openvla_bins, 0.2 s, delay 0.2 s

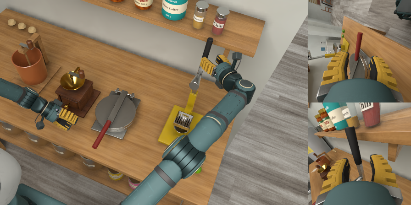R 219 -159 1129, -40 -64 66, 91 -18 38, 47. L -344 86 1230, 77 53 35, -60 40 70, 48. Camera 1230, 6 -56 -82

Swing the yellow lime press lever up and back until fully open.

144 144 109 128 128 128 135 128 128 128 128 128 128 136
